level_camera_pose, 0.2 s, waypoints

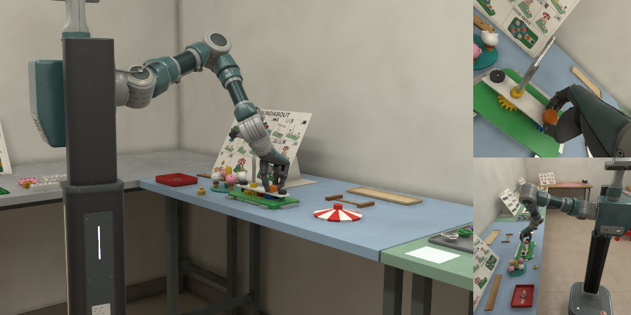R 113 368 1811, 0 100 1, 72 -1 69, 25, tips 14 26 124, 24 65 125, 5 66 125, -10 42 56, -22 42 51. Base. Camera 424, 0 15 99, 100 0 0
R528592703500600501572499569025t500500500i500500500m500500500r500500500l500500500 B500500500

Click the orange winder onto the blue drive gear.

R528592703500600501572500569037t500493500i500507500m500507500r500499501l500499501
